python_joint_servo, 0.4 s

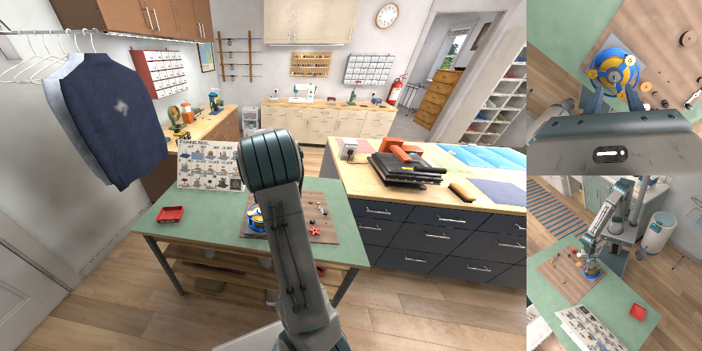R joints -15 25 -27 98 14 60 -40, 571 -49 1018, 0 1 -100, 38 -92 -1, 40. Torso joints 509. Base. Camera 22 123 1540, 78 -26 -57, -31 -95 0
arm.servo_j([-0.260, 0.439, -0.476, 1.714, 0.239, 1.041, -0.694])
arm.gripper.move(0.040)
torso.move(0.509)
base.move(0.000, 0.000, 0.000)

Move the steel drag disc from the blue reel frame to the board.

arm.servo_j([-0.245, 0.471, -0.461, 1.747, 0.258, 0.979, -0.711])
